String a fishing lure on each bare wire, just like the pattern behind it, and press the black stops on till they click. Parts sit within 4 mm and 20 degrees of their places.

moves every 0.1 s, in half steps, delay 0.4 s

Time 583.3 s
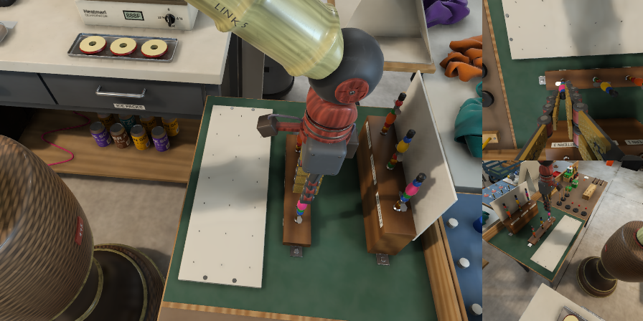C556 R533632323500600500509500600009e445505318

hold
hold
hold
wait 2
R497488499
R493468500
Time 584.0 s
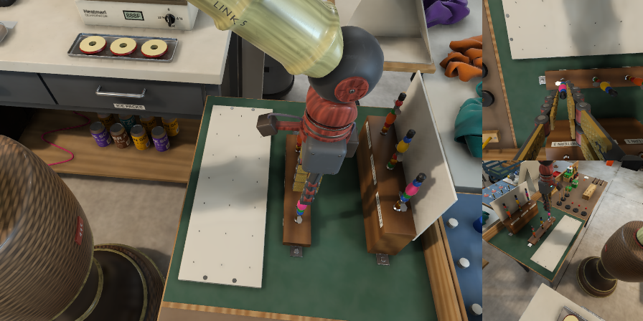C556 R533631323500600500509500600018e445505318

R481448500502500499518
R467432500
R449428502
R429434505
R422450507498500501500
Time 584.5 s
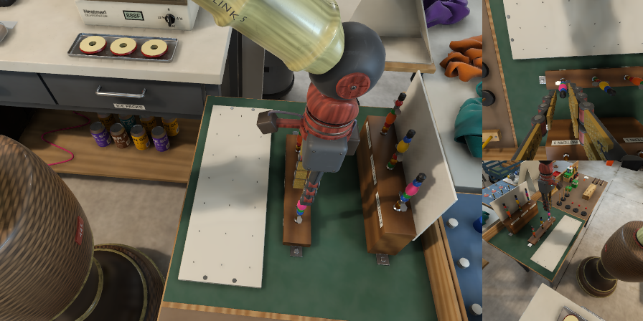C556 R533629323500600500509500600022e443504318

R431464506
R444480505
R461490501
R476494499
hold
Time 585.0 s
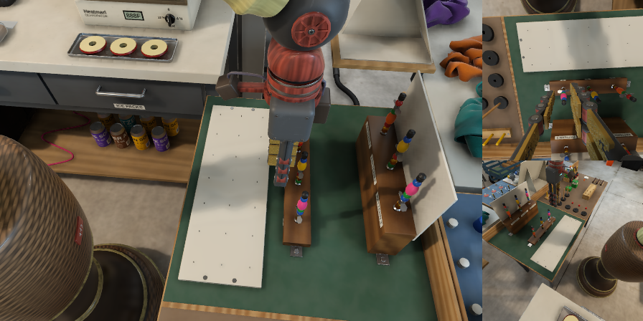C556 R519613324501600500509500600032e427492318

hold
hold
hold
hold
hold
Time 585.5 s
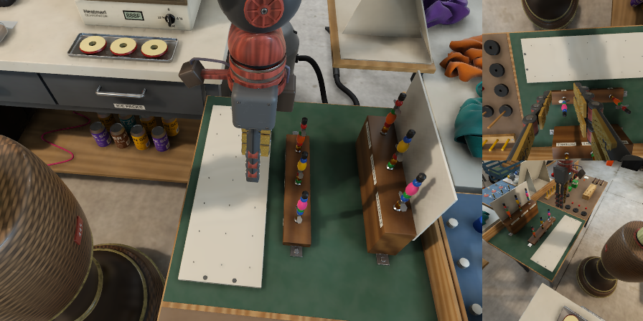C556 R510610325500600500509500600040e419488318

hold
hold
hold
hold
hold
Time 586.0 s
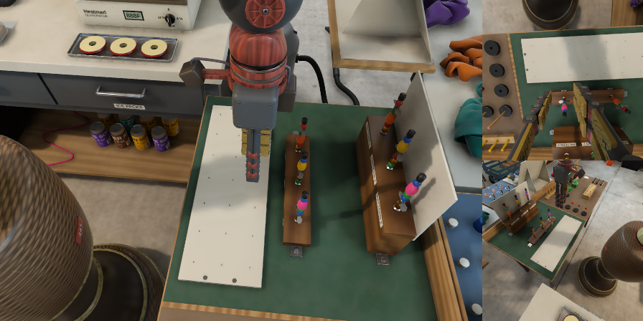C556 R510610325500600500509500600040e419488318

hold
hold
hold
hold
hold
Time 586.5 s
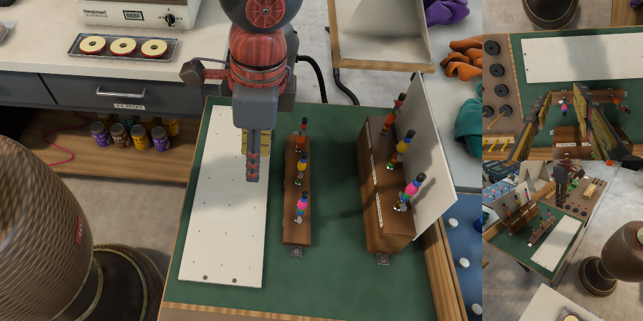C556 R510610325500600500509500600040e419488318

done
